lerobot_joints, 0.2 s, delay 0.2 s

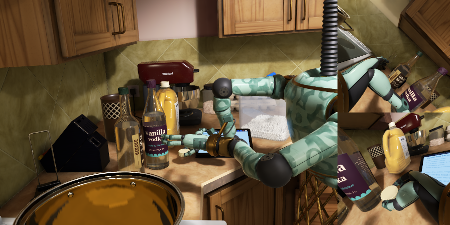R joints 99 4 -10 115 28 80 91, 434 -329 970, 91 2 -41, 2 -100 0, 26, tips 13 12 104, 12 65 105, 5 37 57. L joints 69 16 85 103 -27 55 7, 455 -120 1120, 31 -95 0, -95 -31 0, 81, tips 13 31 89, 18 -110 90, 4 -110 91. Torso joints 786. Camera 514 840 1448, -2 -97 -26, -100 4 -7
{"right_j1.pos": 99.4, "right_j2.pos": 3.9, "right_j3.pos": -9.7, "right_j4.pos": 115.0, "right_j5.pos": 27.9, "right_j6.pos": 80.1, "right_j7.pos": 91.0, "right_grip.pos": 33, "right_thumb_x.pos": 12.7, "right_thumb_y.pos": 12.0, "right_thumb_z.pos": 104.5, "right_index_x.pos": 12.4, "right_index_y.pos": 64.9, "right_index_z.pos": 105.2, "right_middle_x.pos": 5.1, "right_middle_y.pos": 36.7, "right_middle_z.pos": 56.8, "left_j1.pos": 68.7, "left_j2.pos": 16.0, "left_j3.pos": 84.6, "left_j4.pos": 103.4, "left_j5.pos": -27.2, "left_j6.pos": 54.6, "left_j7.pos": 7.3, "left_grip.pos": 100, "left_thumb_x.pos": 12.9, "left_thumb_y.pos": 31.5, "left_thumb_z.pos": 89.2, "left_index_x.pos": 17.7, "left_index_y.pos": -109.8, "left_index_z.pos": 89.9, "left_middle_x.pos": 3.6, "left_middle_y.pos": -110.4, "left_middle_z.pos": 91.0, "t1.pos": 786.2}

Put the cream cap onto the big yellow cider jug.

{"right_j1.pos": 115.8, "right_j2.pos": 9.9, "right_j3.pos": -22.4, "right_j4.pos": 122.7, "right_j5.pos": 16.2, "right_j6.pos": 71.8, "right_j7.pos": 93.3, "right_grip.pos": 14, "right_thumb_x.pos": 13.9, "right_thumb_y.pos": 26.7, "right_thumb_z.pos": 102.4, "right_index_x.pos": 13.9, "right_index_y.pos": 50.5, "right_index_z.pos": 102.5, "right_middle_x.pos": 5.1, "right_middle_y.pos": 36.8, "right_middle_z.pos": 53.9, "left_j1.pos": 68.6, "left_j2.pos": 16.0, "left_j3.pos": 84.5, "left_j4.pos": 103.3, "left_j5.pos": -27.3, "left_j6.pos": 54.5, "left_j7.pos": 7.4, "left_grip.pos": 100, "left_thumb_x.pos": 13.0, "left_thumb_y.pos": 31.6, "left_thumb_z.pos": 89.3, "left_index_x.pos": 17.6, "left_index_y.pos": -110.1, "left_index_z.pos": 89.3, "left_middle_x.pos": 3.7, "left_middle_y.pos": -110.7, "left_middle_z.pos": 91.6, "t1.pos": 787.0}
